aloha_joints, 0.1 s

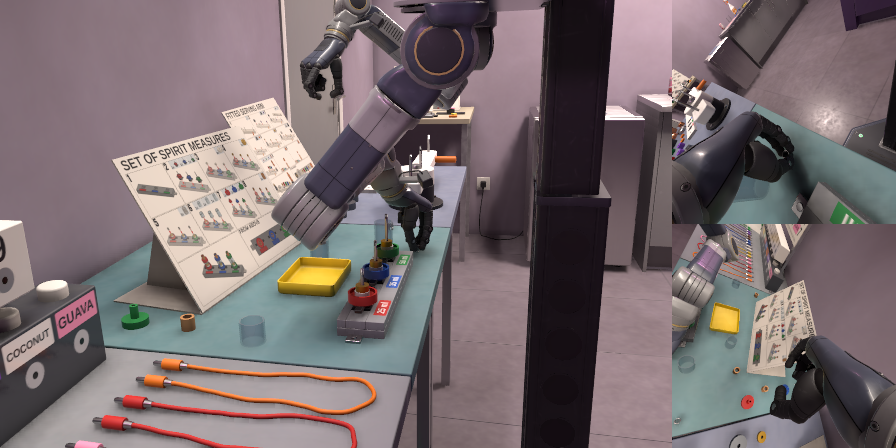R joints 73 73 -53 106 102 -98 -27, 392 -271 313, 0 0 -100, 50 86 0, 17, tips 17 24 106, 17 70 107, 6 44 74, -10 40 66, -21 39 60. L joints 5 40 -95 98 56 -60 -28, 167 -145 21, 1 0 -100, 48 87 0, 4, tips 16 -37 124, 24 -55 125, 6 -57 125, -10 -40 63, -21 -39 56. Torso joints 657. Base. Camera -16 1117 447, 26 -92 -28, -96 -26 -4
[0.080, 0.690, -1.663, 1.717, 0.970, -1.040, -0.495, 0.04, 0.016, -0.037, 0.124, 0.024, -0.055, 0.125, 0.006, -0.057, 0.125, -0.010, -0.040, 0.063, -0.021, -0.039, 0.056, 1.281, 1.266, -0.918, 1.858, 1.777, -1.709, -0.472, 0.18, 0.017, 0.024, 0.106, 0.017, 0.070, 0.107, 0.006, 0.044, 0.074, -0.010, 0.040, 0.066, -0.021, 0.039, 0.060, 0.657, 0.000, 0.000, 0.000]

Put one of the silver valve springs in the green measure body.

[0.069, 0.705, -1.641, 1.743, 0.977, -1.067, -0.472, 0.00, 0.016, -0.046, 0.121, 0.023, -0.049, 0.123, 0.006, -0.052, 0.123, -0.010, -0.040, 0.060, -0.020, -0.039, 0.055, 1.282, 1.266, -0.918, 1.858, 1.777, -1.709, -0.472, 0.19, 0.017, 0.024, 0.107, 0.018, 0.070, 0.107, 0.006, 0.044, 0.074, -0.010, 0.040, 0.065, -0.021, 0.039, 0.059, 0.657, 0.000, 0.000, 0.000]
